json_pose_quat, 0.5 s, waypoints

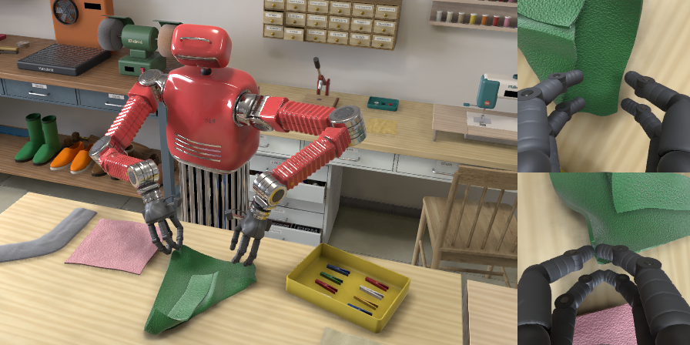R 558 222 56, 20 54 -82, 95 9 29, 0, tips 17 -18 145, 18 -1 144, -18 4 147, -18 -5 148. L 483 411 58, 20 -28 -94, -80 -59 0, 45, tips 18 30 146, 18 -31 146, -18 -30 147, -18 30 146. Camera 1613 1100 1074, -76 -43 -49, -50 87 2
{"right": {"position": [0.558, 0.222, 0.056], "rotation": [0.103, -0.613, -0.731, -0.282], "gripper": 0.000, "thumb": [0.017, -0.018, 0.145], "index": [0.018, -0.001, 0.144], "middle": [-0.018, 0.004, 0.147], "ring": [-0.018, -0.005, 0.148]}, "left": {"position": [0.483, 0.411, 0.058], "rotation": [0.081, 0.879, -0.443, 0.157], "gripper": 0.045, "thumb": [0.018, 0.030, 0.146], "index": [0.018, -0.031, 0.146], "middle": [-0.018, -0.030, 0.147], "ring": [-0.018, 0.030, 0.146]}}

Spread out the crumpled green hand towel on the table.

{"right": {"position": [0.558, 0.222, 0.055], "thumb": [0.018, 0.008, 0.132], "index": [0.018, -0.035, 0.118], "middle": [-0.018, -0.036, 0.116], "ring": [-0.018, 0.036, 0.116]}, "left": {"position": [0.485, 0.424, 0.047], "rotation": [0.146, 0.842, -0.432, 0.288], "middle": [-0.018, -0.031, 0.147]}}
